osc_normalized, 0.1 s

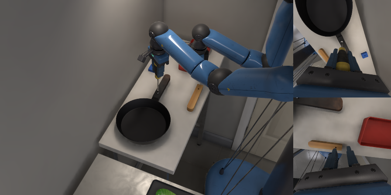R 374 -272 114, 0 0 -100, 4 -100 0, 30. L 541 -169 191, 1 -1 -100, 60 -80 1, 30. Camera 429 885 1279, 10 -64 -77, -99 -13 -2

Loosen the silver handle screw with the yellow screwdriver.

[0.000, 0.000, 0.000, 0.000, 0.000, 0.000, 0.36, 0.003, 0.003, 0.000, -0.001, 0.001, 0.245, 0.57]
